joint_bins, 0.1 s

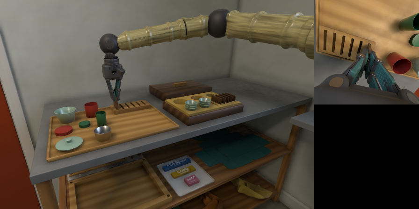R joints 101 41 70 78 101 80 -106, 889 -302 83, 0 0 -100, 64 77 0, 5. Torso joints 598. Camera 380 364 349, 38 -86 -36, -92 -40 -1

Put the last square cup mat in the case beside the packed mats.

131 129 128 130 129 131 128 0 128
